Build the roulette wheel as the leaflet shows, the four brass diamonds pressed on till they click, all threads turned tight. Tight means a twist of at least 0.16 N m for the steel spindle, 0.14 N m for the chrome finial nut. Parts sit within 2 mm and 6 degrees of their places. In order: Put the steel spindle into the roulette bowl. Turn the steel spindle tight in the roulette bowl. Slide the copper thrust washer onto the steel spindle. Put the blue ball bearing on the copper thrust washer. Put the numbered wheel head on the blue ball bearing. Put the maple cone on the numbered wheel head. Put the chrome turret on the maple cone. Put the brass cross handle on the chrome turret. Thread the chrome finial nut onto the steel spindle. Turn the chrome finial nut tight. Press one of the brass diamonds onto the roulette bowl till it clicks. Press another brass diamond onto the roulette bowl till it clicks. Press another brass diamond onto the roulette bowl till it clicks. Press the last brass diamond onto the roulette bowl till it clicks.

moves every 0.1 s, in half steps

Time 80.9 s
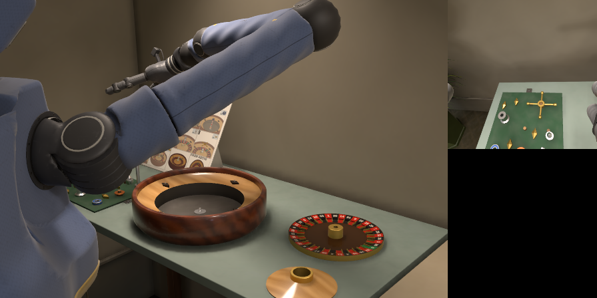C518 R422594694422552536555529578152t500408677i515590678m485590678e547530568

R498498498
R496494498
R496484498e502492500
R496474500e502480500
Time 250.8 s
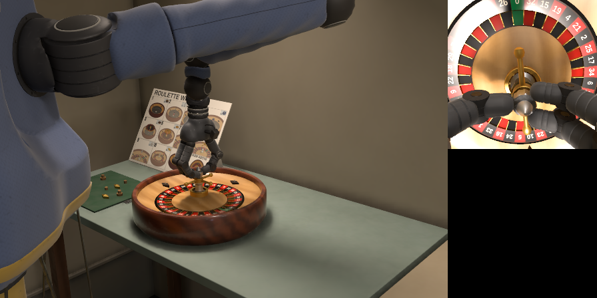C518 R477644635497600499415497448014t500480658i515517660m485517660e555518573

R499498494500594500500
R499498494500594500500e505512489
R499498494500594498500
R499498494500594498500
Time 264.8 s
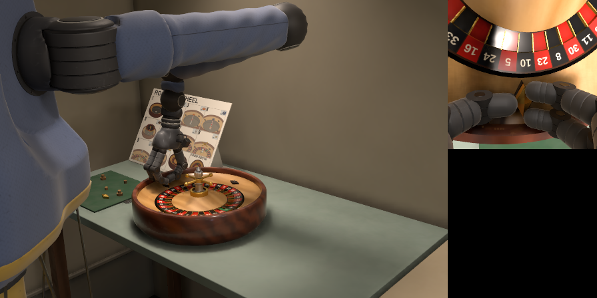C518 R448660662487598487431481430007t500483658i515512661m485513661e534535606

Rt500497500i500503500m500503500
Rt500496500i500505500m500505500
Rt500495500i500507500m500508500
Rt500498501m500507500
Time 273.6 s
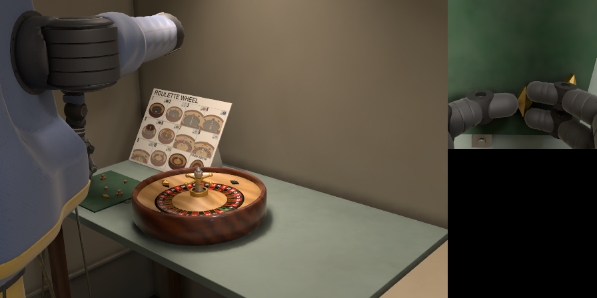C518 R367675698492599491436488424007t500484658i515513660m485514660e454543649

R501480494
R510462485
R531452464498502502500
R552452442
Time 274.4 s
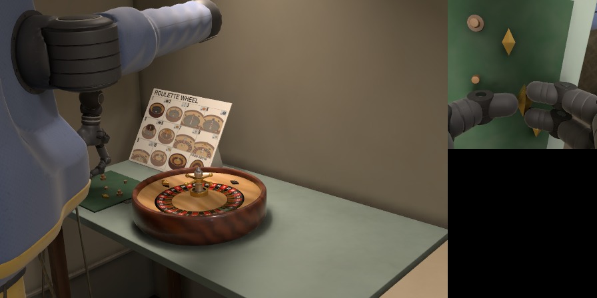C518 R386660678489599489434485426007t500484658i515513660m485513660e484532641

R573466416494500503500
R573466416491502505500e593482449
R573468414491502505500e596484443
R573470414492502503500e592490441
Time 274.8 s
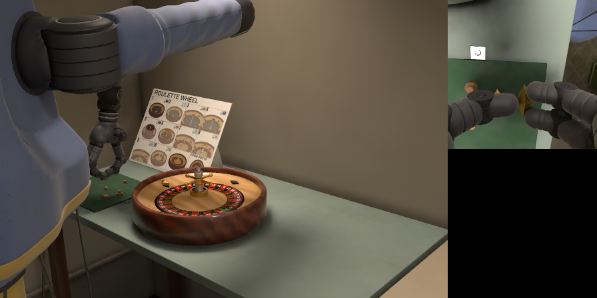C518 R400654662486598487434481427007t500484658i515513660m485514660e506528629

R575474415492502503500e593496435
R575480415491502505500e592494429
R577484415493502505500
R575486415494502503500
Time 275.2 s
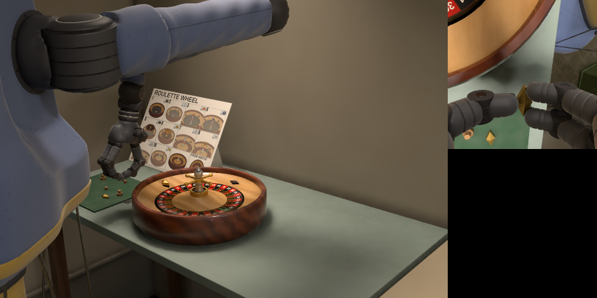C518 R419648641482597483433475430007t500484658i515513660m485514660e526526613

R575494413494502503500
R575498413494502503500e582506407
R575504415494502503500e576506405
R570508420e566506409
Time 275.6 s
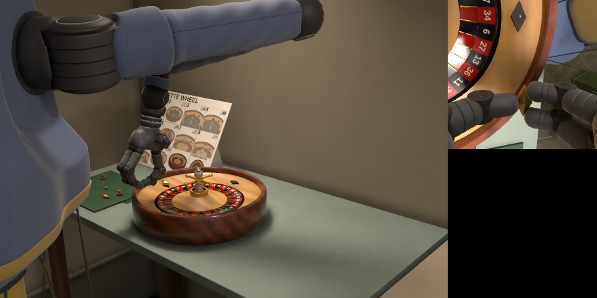C518 R436648622479596480433470432007t500484658i515513660m485514660e544528593

R557510435
R538508450498500500500
R519504474t500502500i500498499
R505500493t500501500
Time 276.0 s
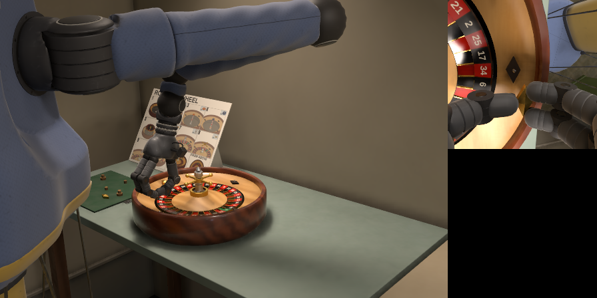C518 R446650611478595479433469432007t500484659i515513660m485513660e552529580

hold
R498498500498500500500
hold
hold
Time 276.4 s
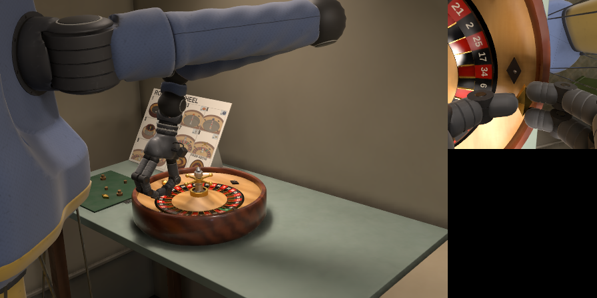C518 R446650611478595478433469433007t500484659i515513660m485513660e552529580

hold
hold
R496496500
hold
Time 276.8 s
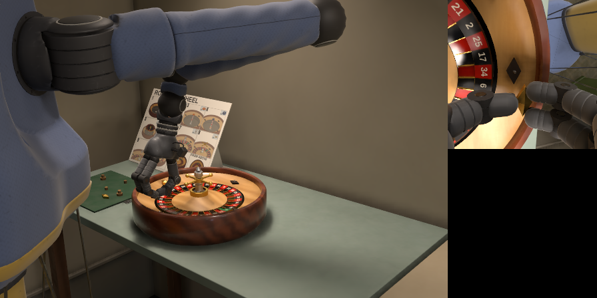C518 R446650611478595478433469433007t500484659i515513660m485513660e552529581

R496496498
Rt500502499
hold
hold
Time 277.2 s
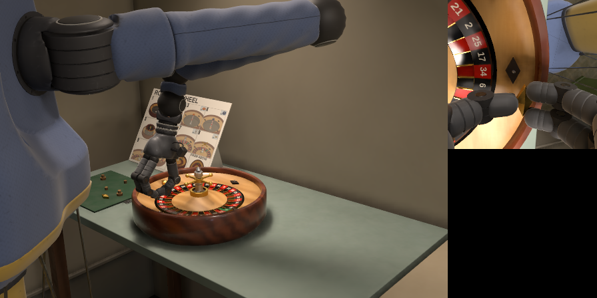C518 R446650611478595478433469433007t500484659i515513660m485513660e552529581

R509518489500498500500
R521538480500494500500
R518538482t500501499
R509528489502496498500
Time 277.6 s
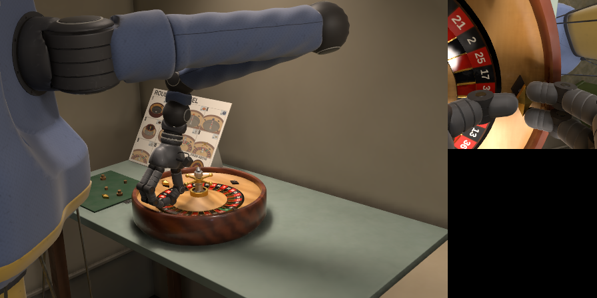C518 R450657608479595477435469431007t500484659i515513660m485513660e554533578

R503518494
R499512496500500500500t500501500i500499499m500498499
R499506496
hold
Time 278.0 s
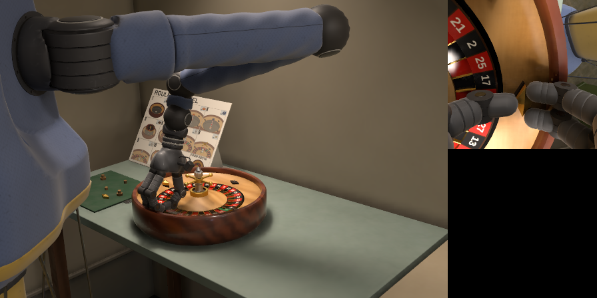C518 R450659607478595477436469430007t500484659i515513660m485513660e554535578

hold
Ri500499500m500499500
Rt500499500i500499500m500499500
Rt500498500i500502500m500502500
Rt500497500i500503500m500503500
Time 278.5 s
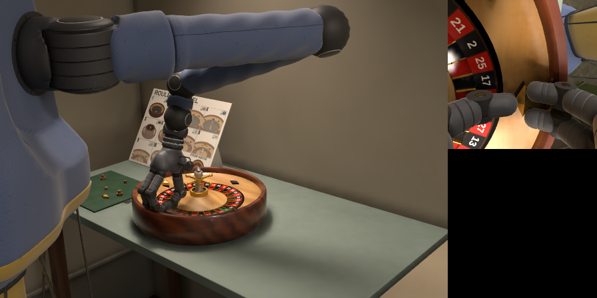C518 R450659607478595477436468430008t500483658i515513660m485513660e554535578

Rt500496500i500505500m500505500
Rt500496500i500507501m500507501
Ri500507501m500507501
Ri500507501m500507501
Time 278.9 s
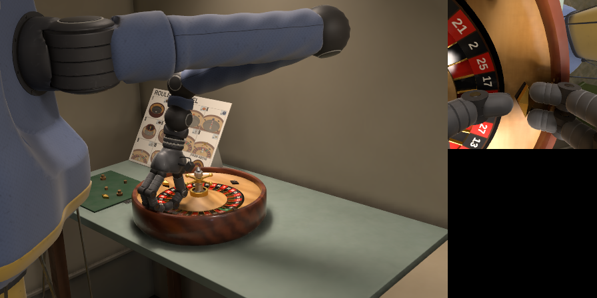C518 R451660608478595477435468431016t500479658i515517659m485517659e554535577

Ri500506502m500506502
Ri500506502m500506502
hold
Ri500506503m500505503
Rm500505503
hold
Ri500505503m500505503
Rt500505500i500498501m500497501
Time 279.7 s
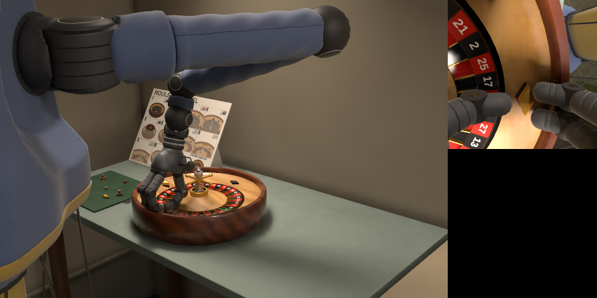C518 R451659608478595477436468430020t500478658i515520659m485520659e554535577

Ri500496501m500496501
Rt500505500
Rt500503500i500496500m500496500
Rt500503500i500496500m500495500
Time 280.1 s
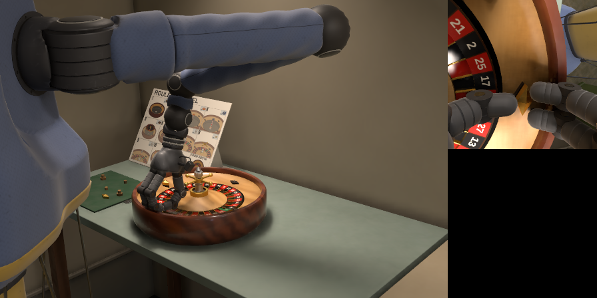C518 R450659607478595477436468430010t500484659i515516660m485516660e554535577

Rt500503500i500496500
Rt500503500i500496501m500496501
Rt500500499i500501500m500500501
Rt500501498i500499499m500499499
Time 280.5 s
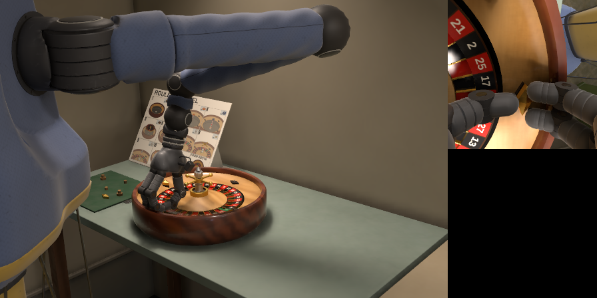C518 R450659607478595477436468430007t500485659i515514660m485514660e554535577

hold
hold
Rt500502499m500498500
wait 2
R496502500502492498500
R496502500502486498500
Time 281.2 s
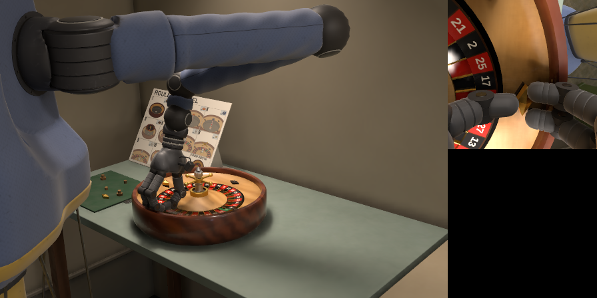C518 R450659607478595477436468430007t500485658i515514659m485514659e554535578

R496502500500490498500i500498500
hold
hold
Rt500501500i500499500m500499500
Rt500499500i500500499m500501500
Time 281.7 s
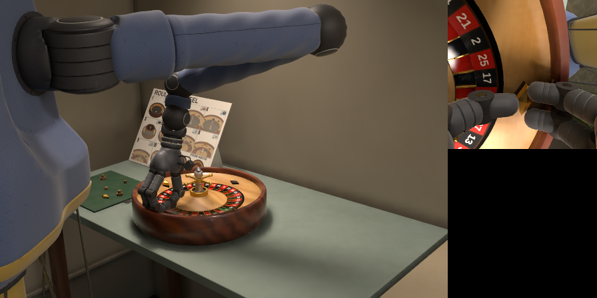C518 R450659607480595476440469426007t500485658i515514659m485513659e553535580

Rt500498500i500502500m500502500
Rt500497500i500503500m500503500
R498502498t500496500i500505501m500505501
Rt500496500i500504500m500505501
Ri500504501m500505502
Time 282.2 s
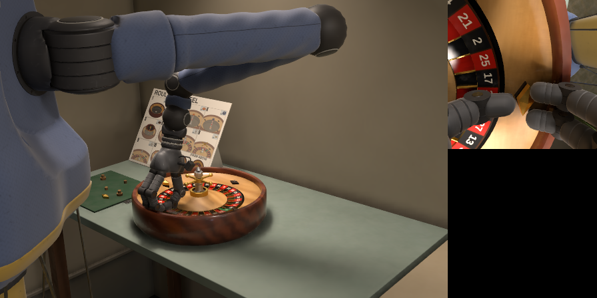C518 R450660608480595476440469426013t500481658i515517659m485515658e553535580

Ri500504501m500505502
Ri500504501m500506502
Ri500504501m500506502
Rm500506502
Rm500506503
hold
Ri500503502m500506503
hold
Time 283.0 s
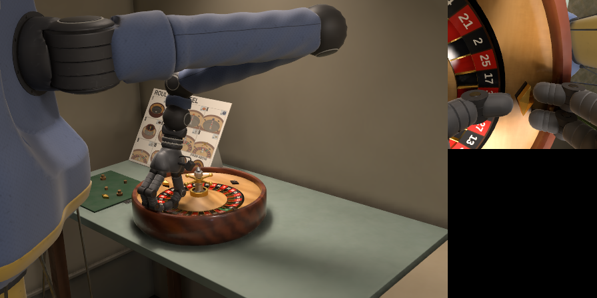C518 R450660608480595475440468426018t500479658i515520659m485518658e553535580

R497490496500500500500t500491500i500512502m500516503
R497470496496500501500i500514501m500518503
R489462491493500505500i500509500m500516502
R478472479493500507500t500497501i500501500m500502500
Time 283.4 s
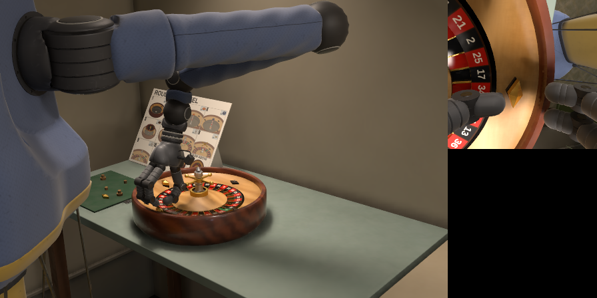C518 R449654606477593472441464427041t500471658i515532660m485535661e554533579

R475486473493500505500i500497500m500495499
R475496473493500505500m500493499
R482506482496500503500e500508500
R491514491e500506502
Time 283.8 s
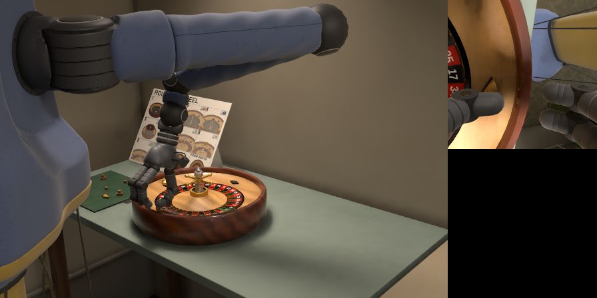C518 R445654601475592469443460429036t500470658i515529660m485529660e553534579

R496518498
R497522496t500499501
R497526496
R495530493t500495505
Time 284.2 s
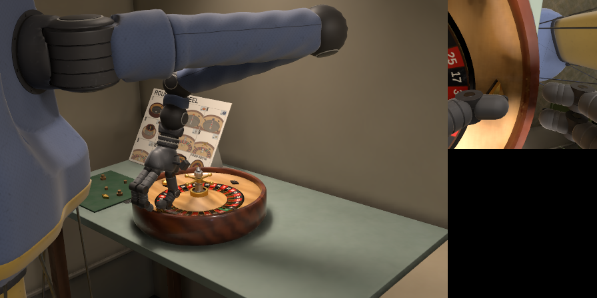C518 R446657602475592470442461428031t500476652i515529660m485529660e553535579

R493530491t500493508
R491528491t500490511
Rt500487513
Rt500485515
Rt500483516
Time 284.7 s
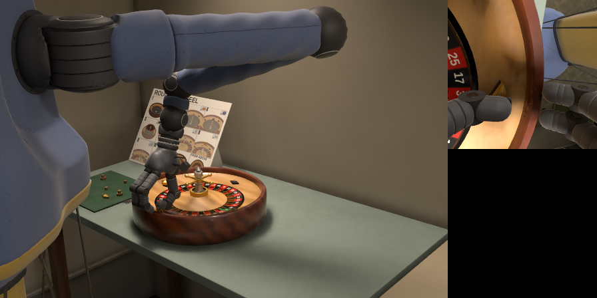C518 R446658603476593471442462428029t500478650i515529660m485529660e553536580

Rt500481517i500499500
Rt500478518
R489510489t500492512m500495500
R489484489t500496509
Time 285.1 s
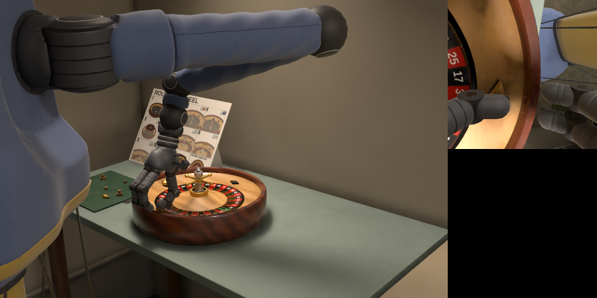C518 R446657602476593471441463428029t500476654i515529660m485528660e553535579

R481464504506498503500t500498505m500495500
R466448530526500499500t500502501m500495500e503468492
R453448555545500496500t500504499m500496500
R440468573553500497500t500504500
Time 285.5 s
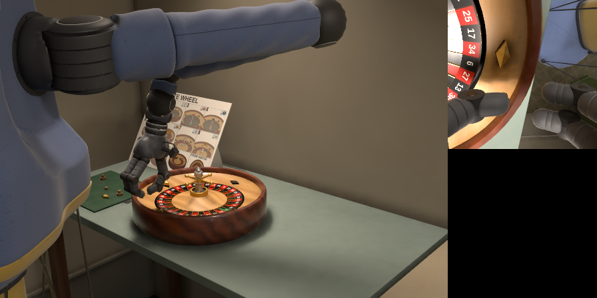C518 R438647611478597494441482421026t500476659i515528660m485521660e552530580

R435488585551502498500t500500499i500498499m500498499
R434498591544502501500t500507496i500491497m500492497e474520543
R436502593536502500500t500501500i500495500m500499500e465518552
R438504593526504499500i500496501e456518563
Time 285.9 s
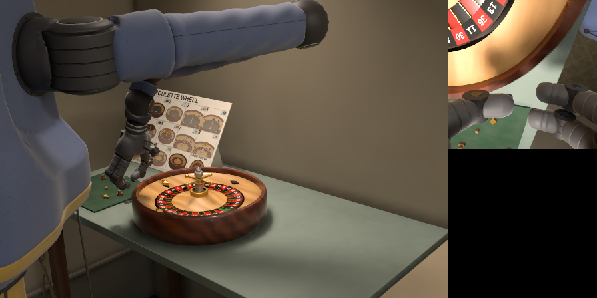C518 R424647632479595523440505420018t500480657i515523659m485517659e545532593

R436510593514504498500t500498501i500500501m500501501e443518571
R434518593506504497500t500507496i500493497m500494497e434516580
R437524589495504495500t500500501i500498500m500501500e423524581
R443528586477504491500m500503501e411522586
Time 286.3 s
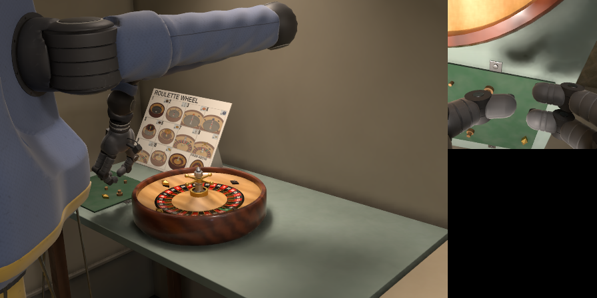C518 R412651650482595524438508422012t500482656i515519658m485515658e529535612

R447534582465504488500i500501502e396512592
R447536582463502487500e382504590
R449544572463502487500t500499500
R458536559475502491500
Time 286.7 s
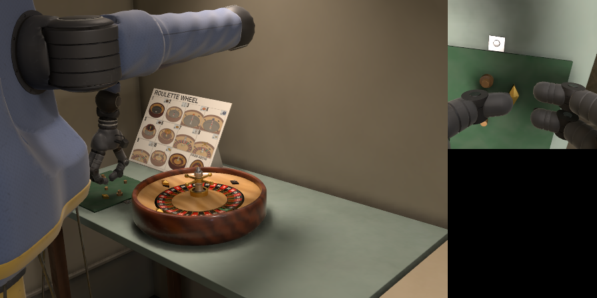C518 R400661669491599494437490423019t500479659i515520660m485520660e503538631

R469528542486500496500
R485516520
hold
hold
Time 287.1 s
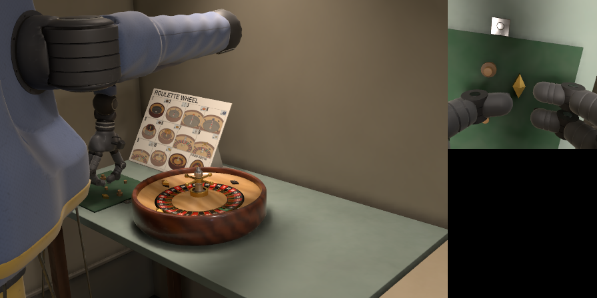C518 R397664673492599490437487424019t500478659i515520660m485520660e494540636

R496498498502500498500
hold
R496502500
R498526500
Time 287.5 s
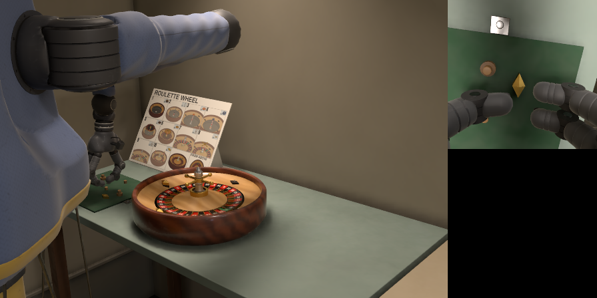C518 R397664673492599491437488423019t500478659i515520660m485520660e494540636

R500550500
R498552498
R498538498
R498518498
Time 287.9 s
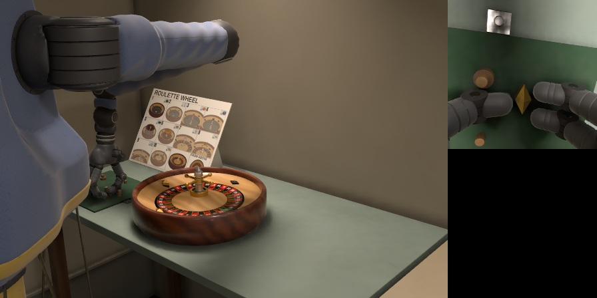C518 R397675673492599490437488423019t500478659i515520660m485520660e492547637

R498504498
hold
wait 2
Rt500504500i500496500m500496500
Rt500505500i500495500m500495500
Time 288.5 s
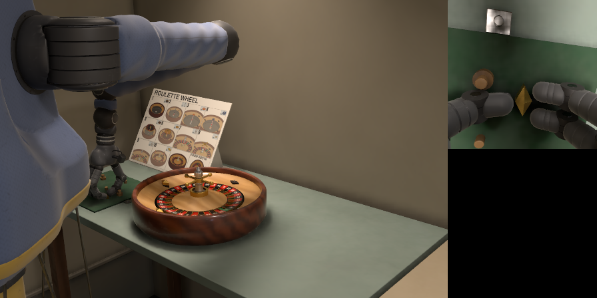C518 R397675673492599491437488423016t500480659i515518660m485518660e492548637

Rt500505500i500495500m500495500
Rt500504500i500495500m500495500
Rt500503500i500495500m500495500
Rt500503500i500495500m500495500
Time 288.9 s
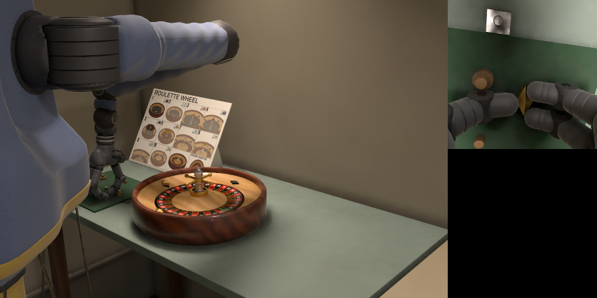C518 R397675673492599491437488423007t500484659i515514661m485513661e492548636

Rt500500499i500499499m500499499
Rt500502498i500498498m500498498
hold
Rt500503498i500497498m500497498
hold
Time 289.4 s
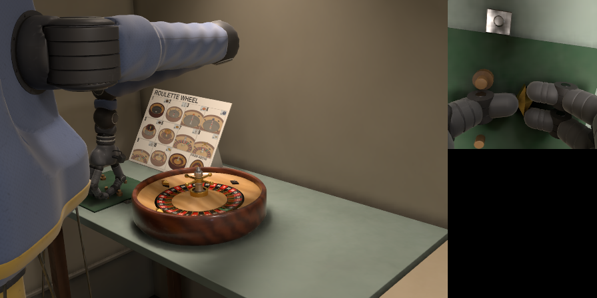C518 R397675673492599491437488423007t500484658i515514660m485513660e492548636

hold
R505476495
R514454488500502500500
R537438474
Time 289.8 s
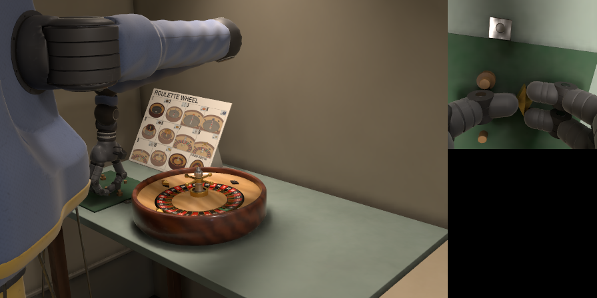C518 R399671672492599491436488424007t500484658i515513660m485513660e495545635

R559432461
R576430455500502500500
R581432450
R581434448
